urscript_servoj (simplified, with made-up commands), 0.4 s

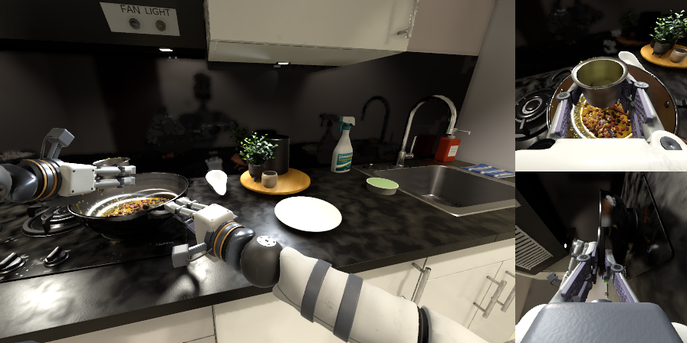R joints 85 -23 91 69 2 5 -14, 286 418 116, 5 100 0, 0 0 -100, 11. L joints 144 133 94 135 -119 -74 -162, 237 589 175, 81 50 -31, 51 -86 -7, 57. Torso joints 443. Camera 77 55 345, 76 55 -34, 59 -81 0
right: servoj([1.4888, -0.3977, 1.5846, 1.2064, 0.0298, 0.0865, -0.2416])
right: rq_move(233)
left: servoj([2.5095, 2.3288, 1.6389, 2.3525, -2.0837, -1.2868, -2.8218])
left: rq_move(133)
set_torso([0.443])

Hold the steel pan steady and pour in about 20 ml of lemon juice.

right: servoj([1.4908, -0.3966, 1.5836, 1.2071, 0.0314, 0.0844, -0.2405])
right: rq_move(255)
left: rq_move(153)
